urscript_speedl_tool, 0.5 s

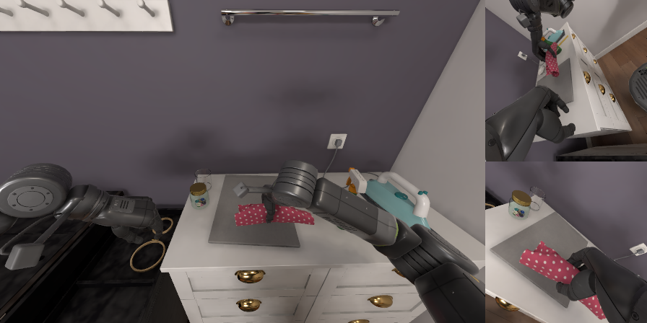R 78 379 346, 0 100 0, -5 0 100, 25, tips 18 32 125, 21 72 126, 4 71 125, -13 68 122, -28 75 109. L -235 360 256, -5 99 16, -95 0 -31, 13, tips 14 -27 124, 15 -66 125, 6 -43 74, -10 -40 66, -22 -39 59. Base. Camera 744, 0 49 87, 100 0 0

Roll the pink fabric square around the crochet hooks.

speedl(in_tool([0.000, 0.001, 0.000, 0.00, 0.00, 0.00]), a=5) # right
rq_move(192) # right
set_thumb([0.000, 0.000, 0.000]) # right
set_index([0.000, 0.000, 0.000]) # right
set_middle([0.000, 0.000, 0.000]) # right
set_ring([0.000, 0.000, 0.000]) # right
set_little([0.000, 0.000, 0.000]) # right
speedl(in_tool([-0.001, 0.000, 0.001, 0.00, 0.00, 0.00]), a=5) # left
rq_move(220) # left
set_thumb([0.000, 0.000, 0.000]) # left
set_index([0.000, 0.000, 0.000]) # left
set_middle([0.000, 0.000, 0.000]) # left
set_ring([0.000, 0.000, 0.000]) # left
set_little([0.000, 0.000, 0.000]) # left
set_base([-0.042, -0.005, 0.005])
